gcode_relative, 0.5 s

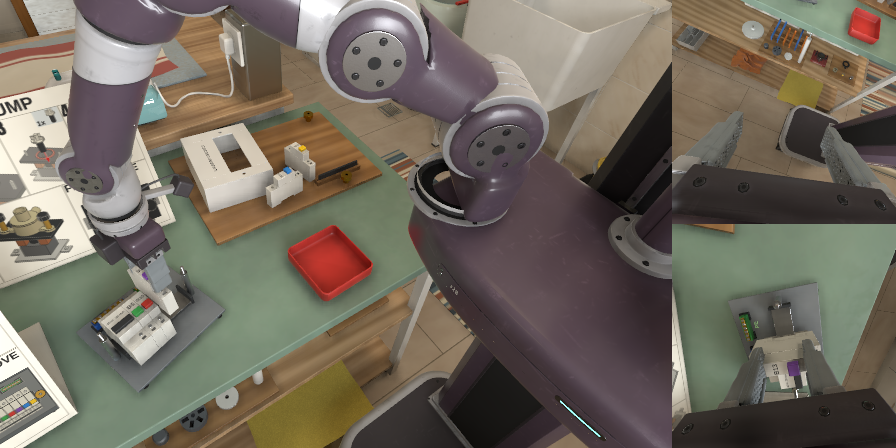R 425 -426 931, 0 1 -100, -31 95 1, 44. L 315 209 1030, 9 -63 -77, -98 -20 6, 94. Base. Camera 430 30 1489, -41 -52 -75, -82 57 5

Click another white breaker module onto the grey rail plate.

T1 G91 G1 X-1.2 Y0.1 Z-34.3 A0.1 B0.2 C0.1 S34.3
T2 G91 G1 X-0.5 Y-0.4 Z0.2
